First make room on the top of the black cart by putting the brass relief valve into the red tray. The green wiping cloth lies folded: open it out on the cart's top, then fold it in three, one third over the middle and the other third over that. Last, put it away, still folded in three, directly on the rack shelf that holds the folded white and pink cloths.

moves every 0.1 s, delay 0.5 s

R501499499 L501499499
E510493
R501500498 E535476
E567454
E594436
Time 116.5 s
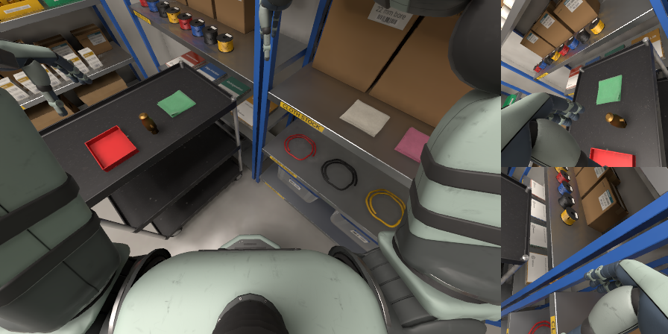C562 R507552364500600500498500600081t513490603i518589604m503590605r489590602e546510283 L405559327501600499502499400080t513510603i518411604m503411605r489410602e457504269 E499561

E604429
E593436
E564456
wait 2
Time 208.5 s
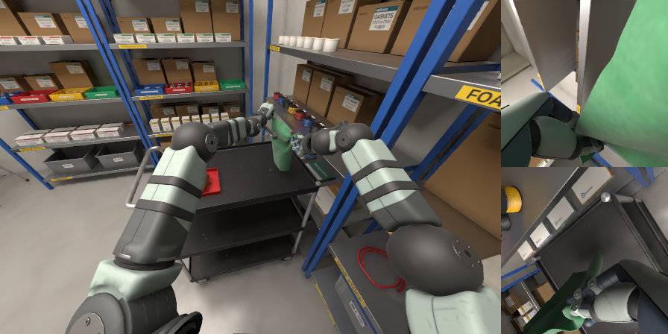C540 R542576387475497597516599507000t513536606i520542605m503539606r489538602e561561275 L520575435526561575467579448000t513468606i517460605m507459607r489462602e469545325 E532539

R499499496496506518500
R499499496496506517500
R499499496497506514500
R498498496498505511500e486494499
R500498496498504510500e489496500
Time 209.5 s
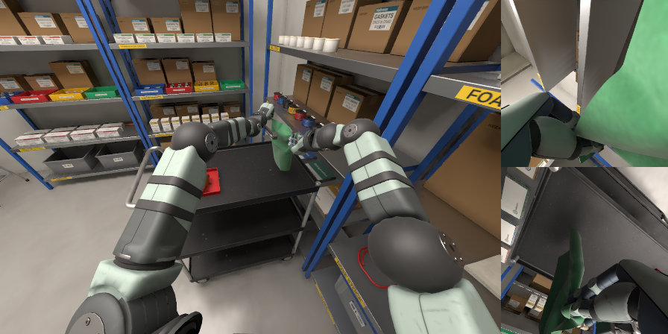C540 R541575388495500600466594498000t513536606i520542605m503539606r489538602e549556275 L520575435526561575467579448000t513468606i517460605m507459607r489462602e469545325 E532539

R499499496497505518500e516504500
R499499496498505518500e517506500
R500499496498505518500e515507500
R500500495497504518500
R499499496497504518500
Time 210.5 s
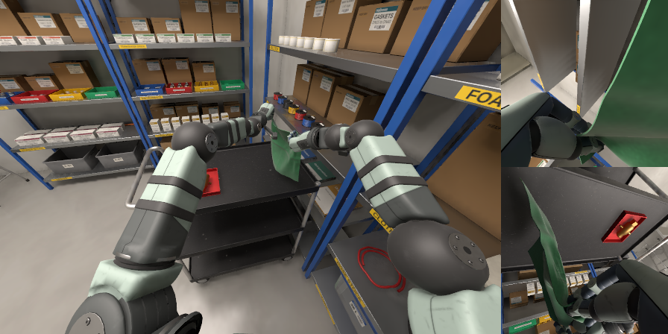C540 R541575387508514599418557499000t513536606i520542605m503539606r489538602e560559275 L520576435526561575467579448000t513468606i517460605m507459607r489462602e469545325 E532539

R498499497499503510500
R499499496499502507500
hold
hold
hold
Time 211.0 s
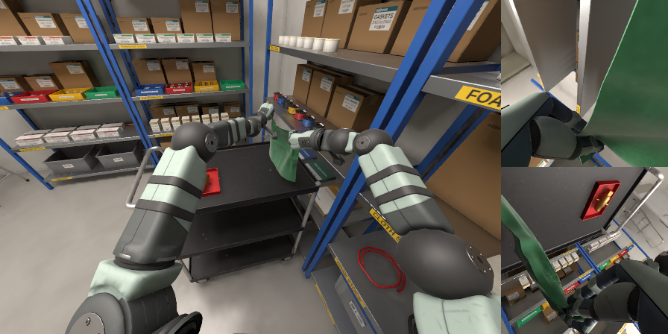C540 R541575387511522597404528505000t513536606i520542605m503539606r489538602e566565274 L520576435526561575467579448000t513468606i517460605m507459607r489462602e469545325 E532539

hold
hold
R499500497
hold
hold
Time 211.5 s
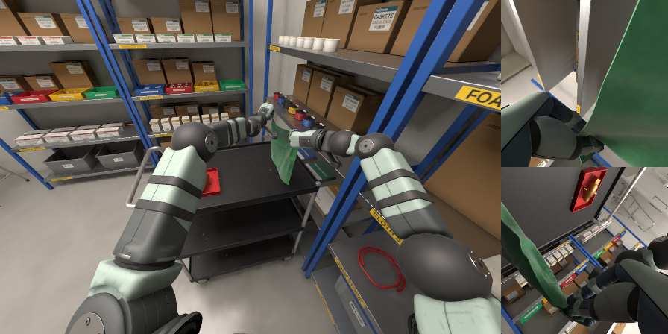C540 R540574387512524596402520507000t513536606i520542605m503539606r489538602e567567274 L520576435526561575467579448000t513468606i517460605m507459607r489462602e469545325 E532539

hold
R500499496
hold
R500499497
hold
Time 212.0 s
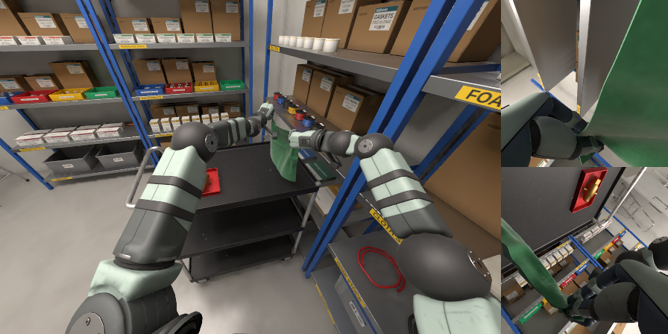C540 R540575387512524596402520507000t513536606i520542605m503539606r489538602e567567274 L520576435526561575467579448000t513468606i517460605m507459607r489462602e469545325 E532539

hold
hold
hold
hold
hold
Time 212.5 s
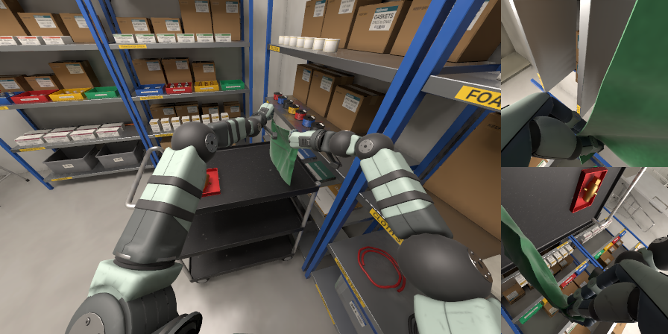C540 R540575387512524596402520507000t513536606i520542605m503539606r489538602e567567274 L520576435526561575467579448000t513468606i517460605m507459607r489462602e469545325 E532539

hold
hold
hold
hold
hold
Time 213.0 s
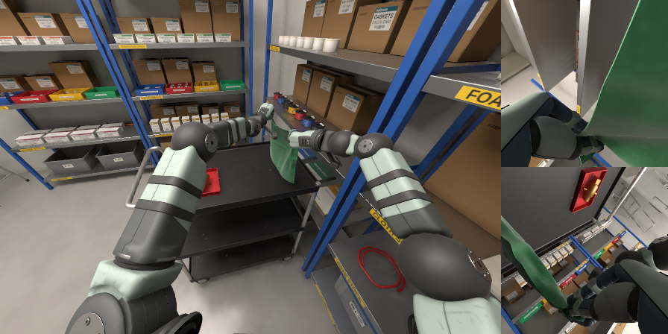C540 R540574387512524596402520507000t513536606i520542605m503539606r489538602e567567274 L520576435526561575467579448000t513468606i517460605m507459607r489462602e469545325 E532539

hold
hold
hold
hold
hold
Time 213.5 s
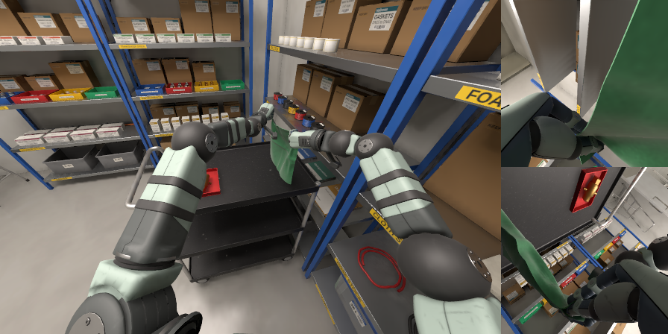C540 R540574387512524596402520507000t513536606i520542605m503539606r489538602e567567274 L520576435526561575467579448000t513468606i517460605m507459607r489462602e469545325 E532539

R503508497501499500500 L502507500499501502500
R505516498502497500500 L503515501497503504500
R499522498502496500500 L496520501496504506500
R489522496502497500500 L485518499497505506500
R477517493501498499500 L475514496497504504500
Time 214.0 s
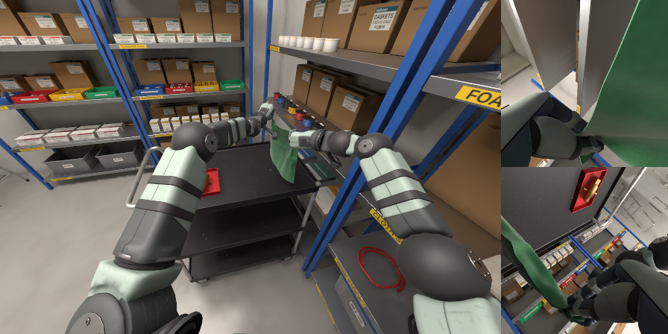C540 R540574387512524596402520507000t513536606i520542605m503539606r489538602e567567274 L520576435526561575467579448000t513468606i517460605m507459607r489462602e469545325 E532539

R471511491501498499500 L471509493498503503500
R469510490501498500500 L471509492498502503500
R471512490501498500500 L474511493498502504500
R472513491502498500500 L477513495498503505500
R473515492502498500500 L478515495497504505500
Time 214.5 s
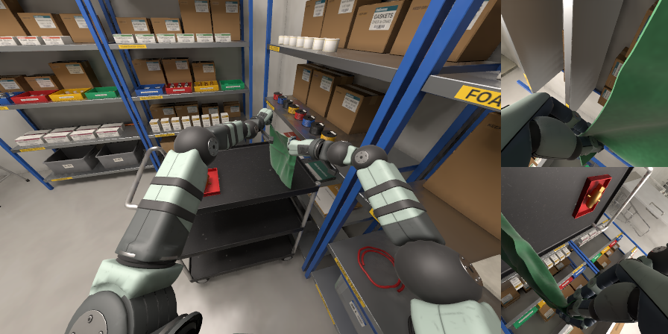C540 R538584387507522597402520503000t513536606i520542605m503539606r489538602e570576274 L516585436525567570458573446000t513468606i517460605m507459607r489462602e465547327 E532539

R473516492501497500500 L477517495497504505500
R473516492501497500500 L478517495497504505500
R473516492502497500500 L479518495497504506500
R475518492502497499500 L480518495497504506500
R475519492502497499500 L481519495497504506500
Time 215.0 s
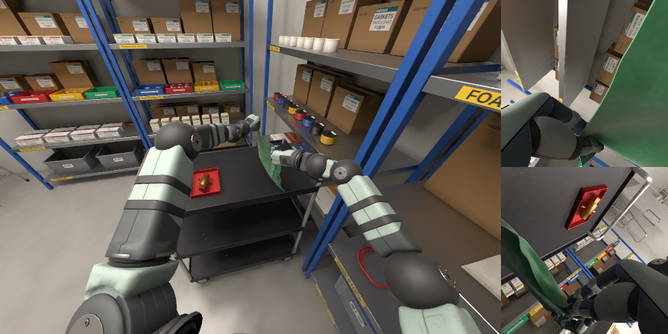C540 R523590383504520598402521500000t513536606i520542605m503539606r489538602e569583275 L504590434524571567451568445000t513468606i517460605m507459607r489462602e459546327 E532539

R475519493502497500500 L481520495496505506500
R476520493502497500500 L481522495496505507500
R476520492502497500500 L481522495496505507500
R477521492502496499500 L481523495496505507500
R478522493502496499500 L481523494496505507500
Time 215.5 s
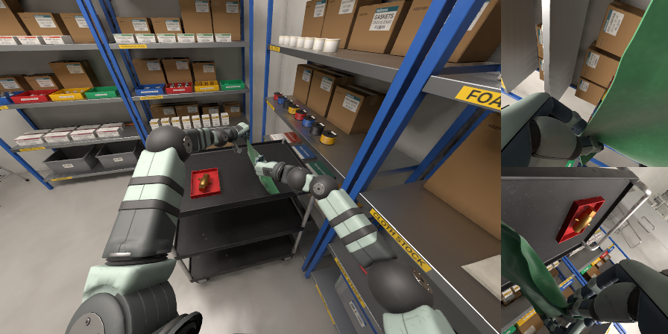C540 R508600380499517599403522495000t513536606i520542605m503539606r489538602e564593274 L491602431521577560440559446000t513468606i517460605m507459607r489462602e452550329 E532539

R479523493502496500500 L481524494496505508500
R480522493503497500500 L482523494496505508500
R482519493502497500500 L485520494496505506500
R487515494501498499500 L488516494497504505500
R493507496 L494509496
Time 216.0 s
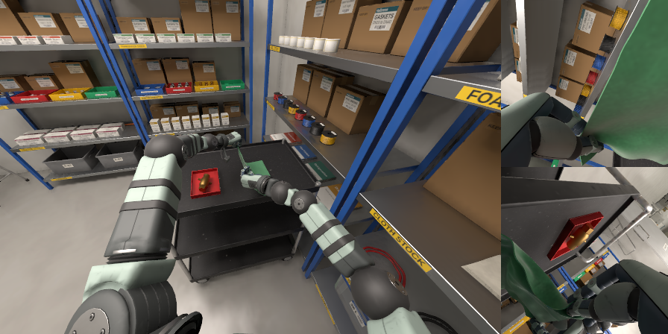C540 R494611377493514599403523490000t513536606i520542605m503539606r489538602e558600274 L480614429516584552428546448000t513468606i517461605m507459607r489462602e448557331 E532539

R498502497501499500500
hold
hold
hold
hold
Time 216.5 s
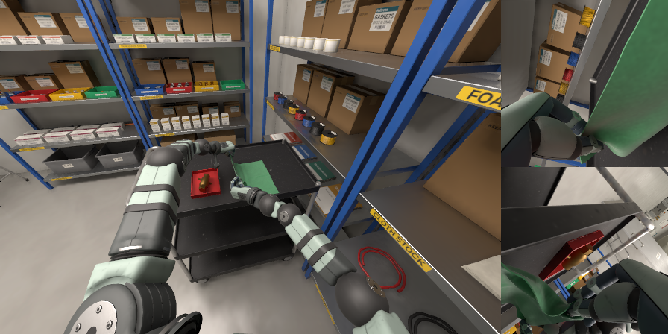C540 R485622375488511599404524486000t513536606i520542605m503539606r489538602e553604273 L472626427509589546419534452000t513468606i517461604m507459607r489462602e446565332 E532539

R501498499 L501498497
R501498500 L501498496
R501498499
hold
hold
hold
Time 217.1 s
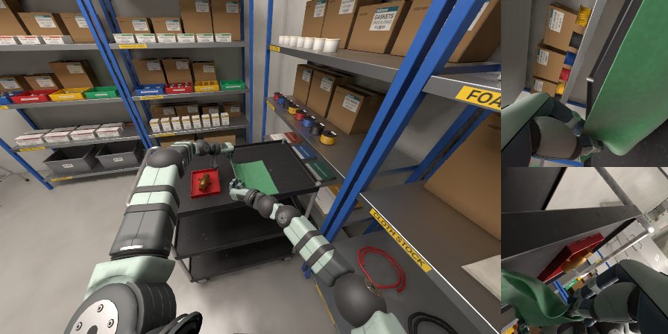C540 R485622375488510599404524486000t513536606i520542605m503539606r489538602e553604273 L472626427510588546419534452000t513468606i517461605m507459607r489462602e446565332 E532539

hold
Re502491503
Re503487505
Re503486505
R500500498 L499500497500500501500
R498503498 L496504496499501502500
R495507497501499500500 L492509496498503503500
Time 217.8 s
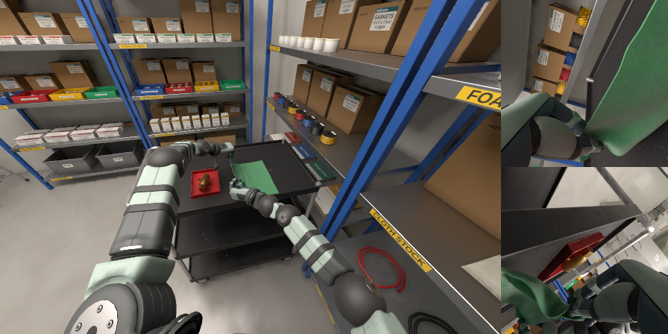C540 R485622375488510599404524486000t513536606i520542605m503539606r489538602e553603273 L472626427510588546419534452000t513468606i517461605m507459607r489462602e446565332 E532539

R493509496501498500500 L489514495498504504500
R492510496501497499500 L487516495498503505500
R493511496501497499500 L488516494498503505500
R493511496502498500500 L489515494497504505500
R494509496502498500500e490500501 L489514494497504505500
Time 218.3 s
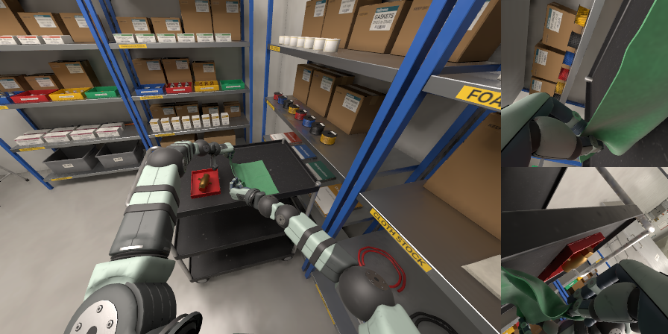C540 R484623375487510599404524485000t513536606i520542605m503539606r489538602e554600274 L470627427508589545418532452000t513468606i517461605m507459607r489462602e444567333 E532539

R495507497 L490511495498502504500
L495504495500501502500
hold
hold
hold
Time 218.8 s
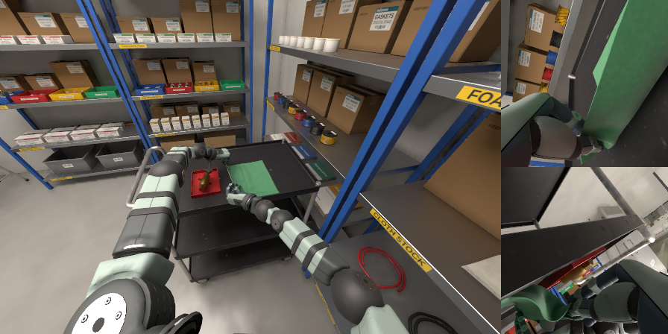C540 R480629374483508598405525482000t513536606i520542605m503539606r489538602e550602274 L463636425503592540412522457000t513468606i517461605m507459607r489462602e441581333 E532539

hold
hold
L501499496
hold
Rt502523491i497487494m501495497r500501500 Lt502476490i499511495m497507495r500499500
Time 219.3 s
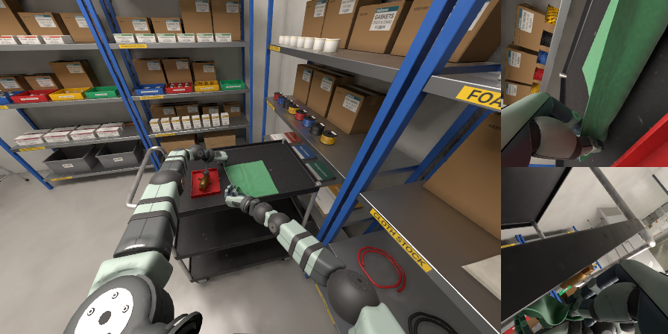C540 R479630374482507598405526481000t513536606i520542605m503539606r489538602e549602274 L461639425501592539411519458000t513468606i517461604m507459607r489462602e440583332 E532539

Rt501510496i498497498m500504499r499508501 Lt501488495i500501499m497501497r500492501
Rt500493499i499509500m500514500r499514501 Lt500504498i501488501m498489499r500486501
Rt501485499i500513500m500515499r500519501 Lt500510499i501483501m499484499r500486500
Rt501483499i500514499m500514499r500513500 Lt501512499i500483500m500485499r501491499
Rt500489500i500509500m500507500r501506499 Lt500509500i500490500m500492500r500492499
Rt500496500i500503500m500502500 Lt500503500i500497500r500495500
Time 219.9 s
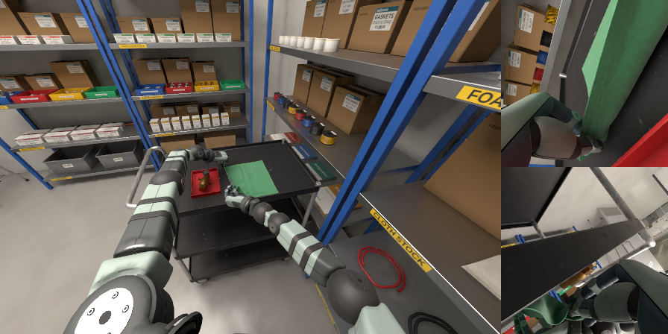C540 R479630374482507598405526481000t512536605i517543606m504540606r489539602e549602274 L461639425501592539411519458000t512468606i517461605m505459607r489461602e440583332 E532539

hold
Ri500499500
hold
R500499498
hold
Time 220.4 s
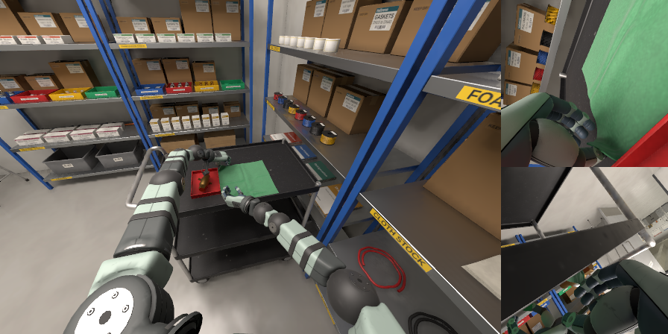C540 R479630374482507598405526481023t513522604i518557605m503558605r489557603e549602274 L461639425501592539411519458022t513478604i518443605m504443605r490446602e440583332 E532539

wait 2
R503498490 L501488496
R505496480 L500478496
R508494473 L500470494500500500500
R511492471500499500500 L500468491499499500500
R517489472501498498500 L499468487498494498500
R523487474501497496500 L499469483496489497500
R528485477501497496500 L498467478495486496500e512441486
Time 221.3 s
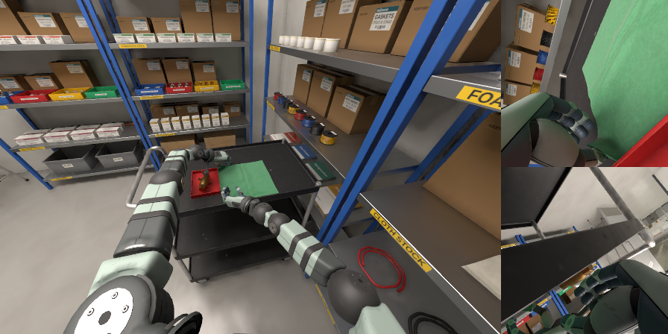C540 R480630371482507598405526481024t513521604i518557605m503557605r490557602e555603273 L462636425502592539411519458023t512478604i518443605m504442605r489443602e441579332 E532539

R528484480501497496500 L498468475494485495500
R523487485501497496500 L498470475494485495500
R515491490501498497500 L498474478495486496500
R508495495 L499480484496489497500
L499486489497493498500
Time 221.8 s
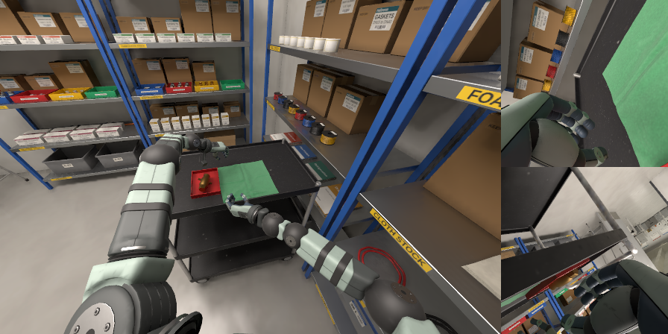C540 R488625357480507598407529478024t513521604i518557605m503557605r490557602e574602268 L461620420501594535417520448023t512478604i518443605m504442605r489443602e446552329 E532539

L499493494
R500499499 L500498497500499500500
hold
L501498498500500500500
hold
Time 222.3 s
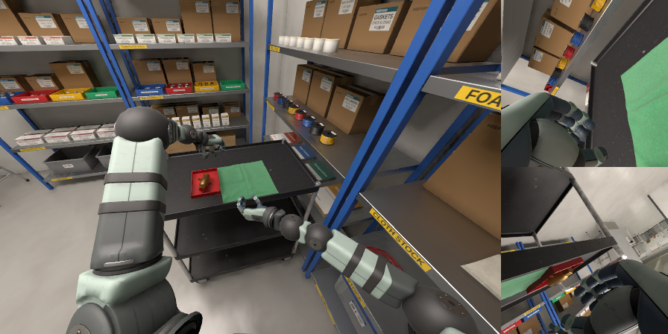C540 R496620352477507597409534476024t513521604i518557605m503557605r490557602e582599266 L460608410501596528433521429023t512478604i518443605m504442605r489443602e449535321 E532539

Rt500498500i500502500m500502500r500503500 L502499498t500501500i500499500r500499500
R504498500499500501500t500497500i500503500m500503500r500504500 L510500496499503500500
R509497502499500502500i500503500 L520500493498506501500
R515495504498501504500 L532501489497509501500
R519493505498502505500 L542501486495512501500
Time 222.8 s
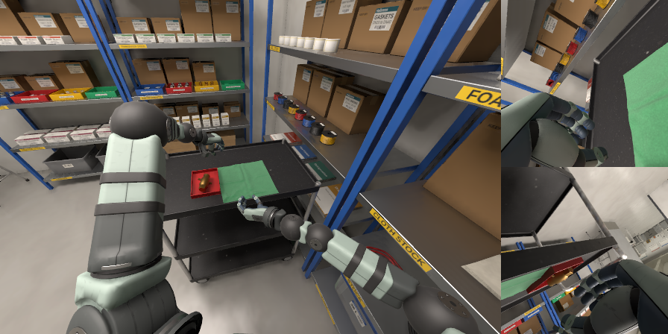C540 R497620352477507597409534476024t513521604i518557605m503557605r490557602e582599265 L460606409501596527435521427023t512478604i518443605m504442605r489443602e450532319 E532539

R521493506497502505500 L547502485494514502500
R521492507497502506500 L548502484494514502500
R521492507497502506500 L548502484495514502500
R522493507498502505500 L549502484495514501500
R522493507498502505500 L549502484494514501500
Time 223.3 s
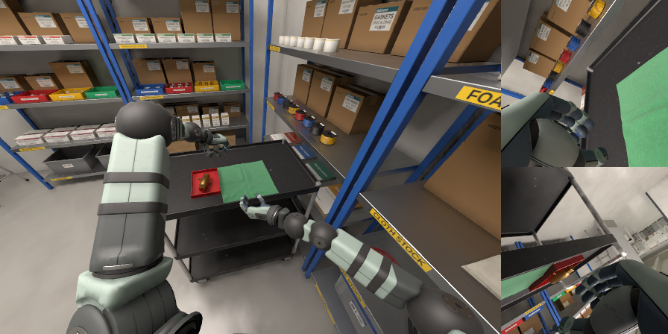C540 R501619354478508597408530476030t513518604i518560605m503560605r490561602e585598264 L470607406503597523428518433024t512479604i518442605m504442605r489442602e455533319 E532539

R521493506497502506500 L548503484494514502500
R521492506497502506500 L547503485495514502500
R519493506498501505500 L545502485495513501500
R516494505498501504500 L536501488496510501500
R511495503499501503500 L525500491497507500500
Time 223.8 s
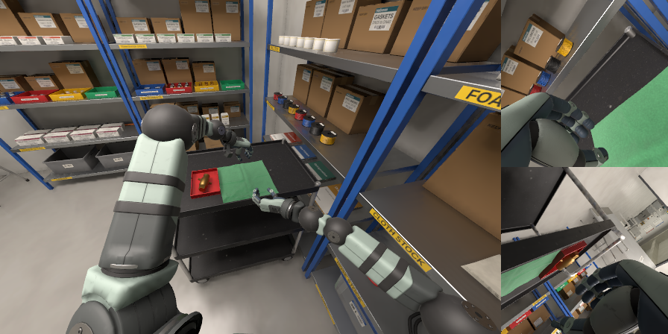C540 R512616358480511597404519478030t513518604i518560605m503560605r490561602e588598262 L496608398504599511412509453024t512479604i518442605m504442605r489442602e464536321 E532539

R506497500 L513499494498504500500
hold
R499499498500500500500
hold
hold
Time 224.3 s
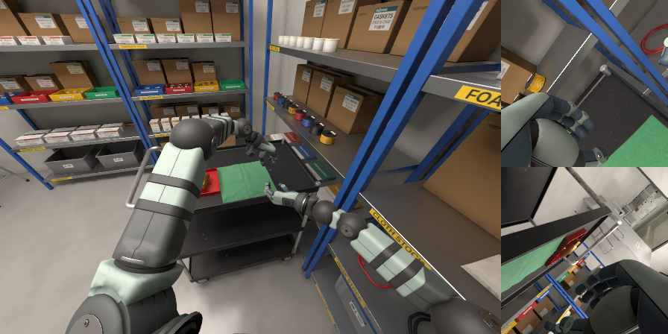C540 R522613362481514597402509480030t513518604i518560605m503560605r490561602e590597260 L518610392502600502404503473024t512479604i518442605m504442605r489442602e470544325 E532539

hold
L500500498
hold
L500500498
hold
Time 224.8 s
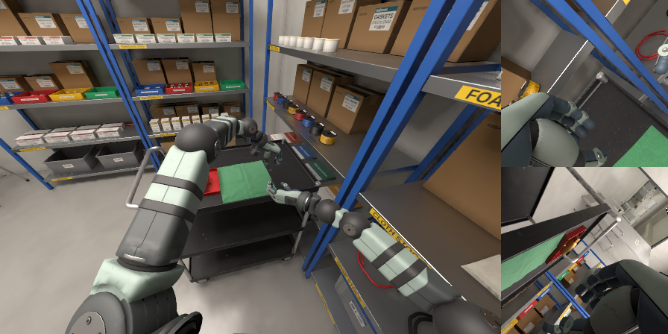C540 R523612362482514597402509480030t513518604i518560605m503560605r490561602e591597260 L520610391502600500403502475024t512479604i518442605m504442605r489442602e470545325 E532539

hold
hold
R500501499 L500501498
R500508499e499508501 L500507498e501513502
R501517498e499516501 L500516498e501521502
R501523498e499522500 L501523498e501526502
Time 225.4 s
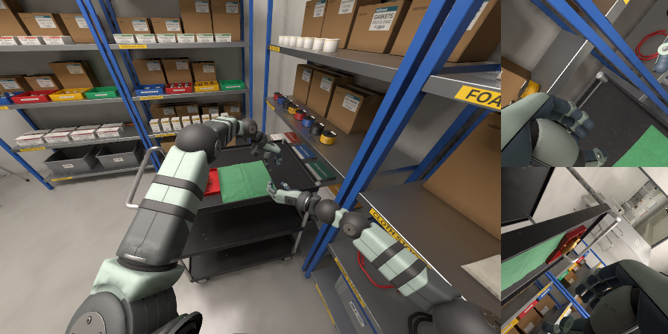C540 R523612362482514597402509480030t513518604i518560605m503560605r490561602e590597260 L520610391503600500403502475024t512479604i518442605m504442605r489442602e470546325 E532539

R501523499e499522501 L501524498e501525502
R500521499e499521501 L500521497e500524502
R500519498e499520501 L500519497e500524502
R500517498e499520501 L500518498e500524502
R500513498e500517501 L500513498e499522501
Re500510501 L500505498e499515501
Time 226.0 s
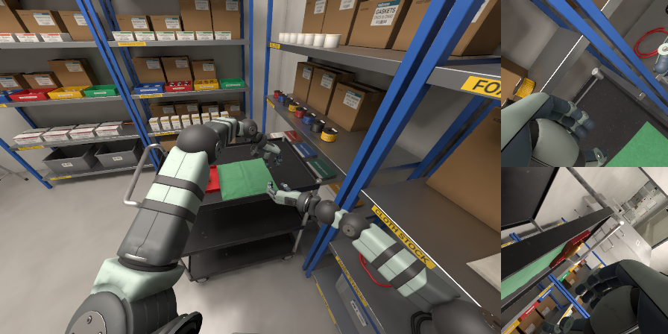C540 R523614362482514597402509480030t513518604i518560605m503560605r490561602e590599260 L520612391502600500403502475024t512479604i518442605m504442605r489442602e471548326 E532539

hold
hold
hold
hold
L502509502
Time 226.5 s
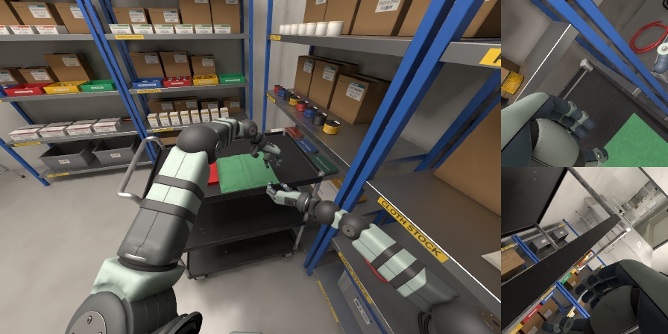C540 R523613362482514597402509480030t513518604i518560605m503560605r490561602e591597260 L520610391503600500403502475024t512479604i518442605m504442605r489442602e471546325 E532539

L504517505
L505523506
L504524505501500500500
L502521502
L501516499
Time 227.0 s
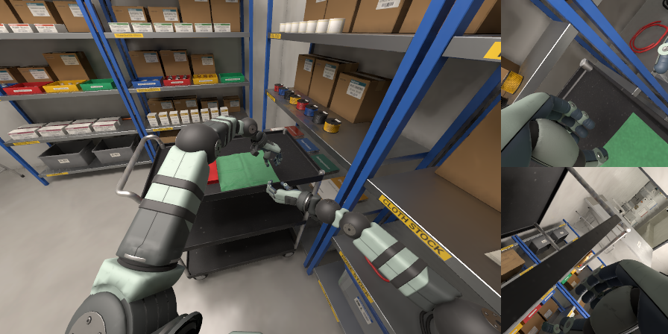C540 R523612362482514597402509480030t513518604i518560605m503560605r490561602e591596260 L520610391503600500403503475024t512479604i518442605m504442605r489442602e471547326 E532539

L501508497
L501503497
hold
L500499498
hold
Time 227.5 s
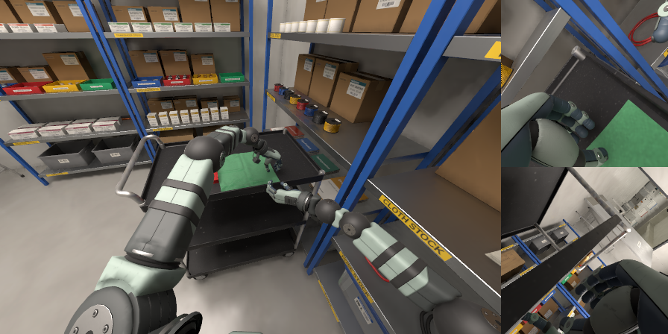C540 R523612362482514597402509480030t513518604i518560605m503560605r490561602e591596260 L522622395502600501403502475024t512479604i518442605m504442605r489442602e472556329 E532539

hold
hold
L499498497
hold
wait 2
L501500498
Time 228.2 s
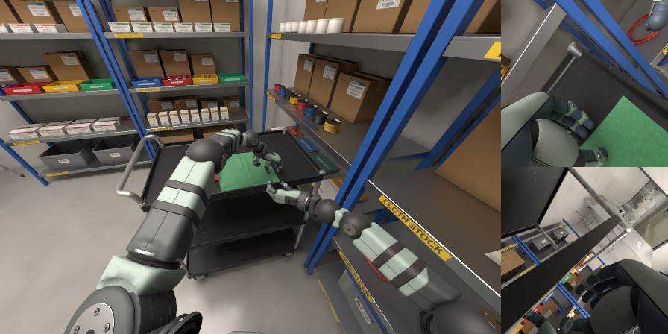C540 R523612362482514597402509480030t513518604i518560605m503560605r490561602e591596260 L522624395502600501403502475024t512479604i518442605m504442605r489442602e472556329 E532539

hold
L500501498
L500501498
L500502498
hold
hold
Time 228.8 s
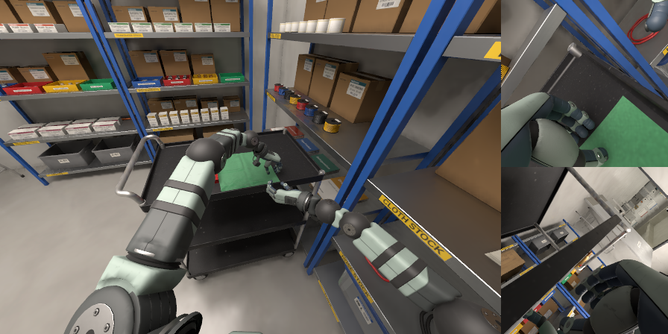C540 R523612362482514597402509480030t513518604i518560605m503560605r490561602e591596260 L522624394502600501403502475024t512479604i518442605m504442605r489442602e472556329 E532539

L500502498
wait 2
Lt500498500i500502500m500502500r500502500
Lt500495500i500505500m500505500r500505500
Lm500505500r500505500
Lt500496500i500505500m500505500r500505500
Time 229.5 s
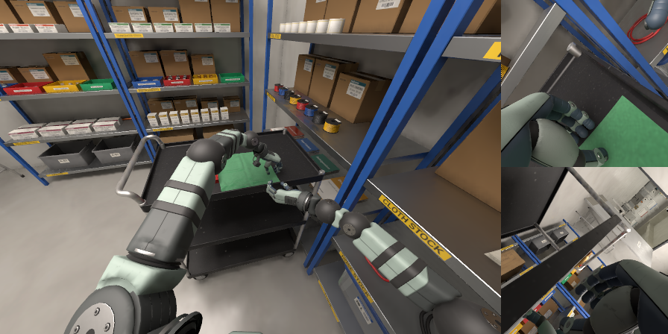C540 R523612362482514597402509480030t513518604i518560605m503560605r490561602e591596261 L522624395502600501403502475024t512479604i518442605m504442605r489442602e472557330 E532539

Lt500496500i500505500m500505500r500506500
Lt500496500i500505500m500505500r500505500
Lt500496500i500505500m500505500r500506500
Lt500496500i500506500m500505500r500506500
Lt501496500i500506500m500506500r500506500
Lt501495500i500506499m500506499r500506500
Lt500495500i500506498m500506499r500506500
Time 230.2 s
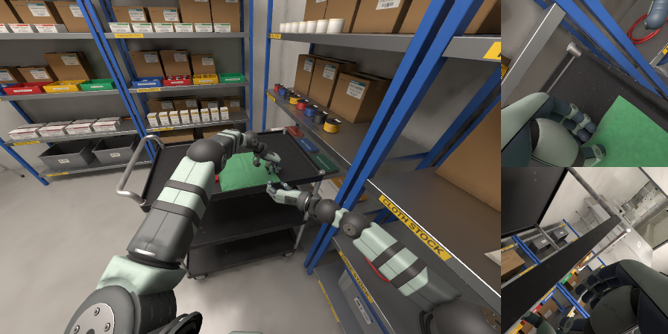C540 R523612362482514597402509480030t513518604i518560605m503560605r490561602e591596261 L522624395502600501403502475011t512474604i518449605m504450605r489450602e472557330 E532539

Lt500495500i500505499m500505500
Lt500499500
L499502498i499505499
Lt501489496m500504497
Lt502480493i498508496m501506496
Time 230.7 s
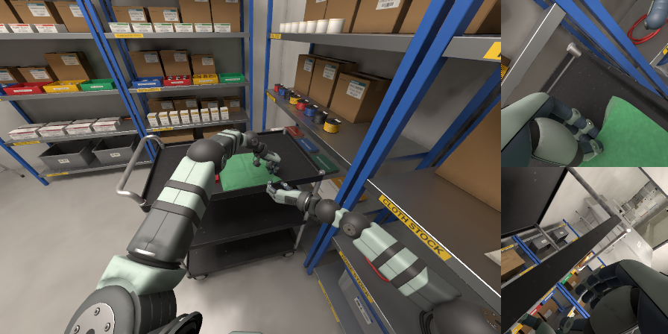C540 R523612362482514597402509480030t513518604i518560605m503560605r490561602e591596261 L522624395502600501403503475000t512469605i518457606m503457606r489459603e472557330 E532539

L499502498t503474490i498511495m501508496
Lm501508496
Li500512495
hold
hold
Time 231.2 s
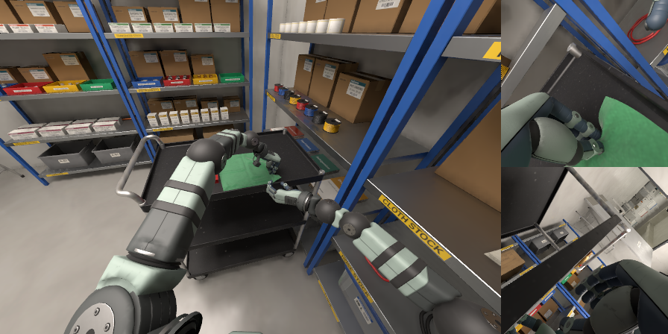C540 R523612362482514597402509480030t513518604i518560605m503560605r490561602e591596261 L522624395502600501403503475000t512470605i518459605m503459606r489462603e472557330 E532539

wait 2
L498498497500500496500
L496493497501500492500
L494486498503500488500m500509495
L493482498504500484500
L492483497505501482500
L492487497505501482500
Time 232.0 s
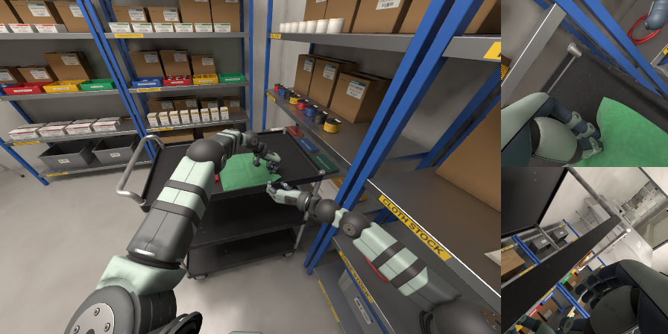C540 R523612362482514597402509480030t513518604i518560605m503560605r490561602e591596261 L522624395503600501403503475000t512469605i518459605m504459607r489462603e472556330 E532539

L493489498504500481500
L493491498504500481500
L492493498505500481500
L492493498505500481500
L493493497504500482500
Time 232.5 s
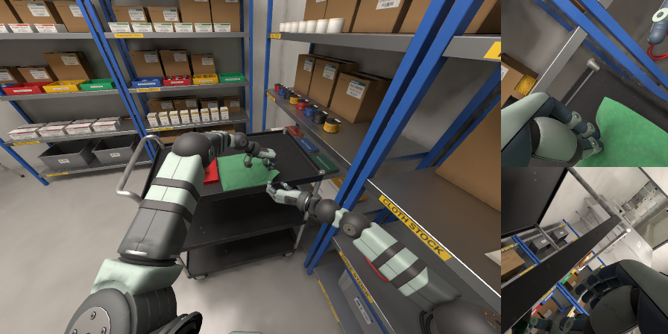C540 R523612362482514597402509480030t513518604i518560605m503560605r490561602e591596260 L519617395529595508407530477000t512469606i518459605m507459607r489462603e462552330 E532539

L494493497504500484500
L496495498503500488500
L497496498502500492500
L498497497501500495500
hold
